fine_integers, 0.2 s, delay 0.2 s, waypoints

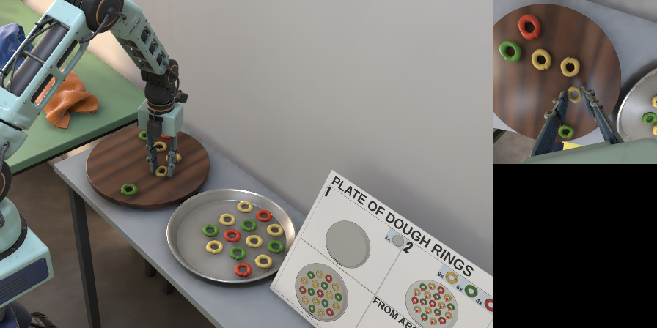R 533 123 50, 0 0 -100, 48 -88 0, 34. Base. Camera -238 -874 1110, 57 52 -64, 71 -70 6
53287,12331,4985,30403,7762,-52,3450,0,0,0

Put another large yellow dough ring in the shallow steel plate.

53029,11477,7053,30457,7678,-41,3098,19,3,4
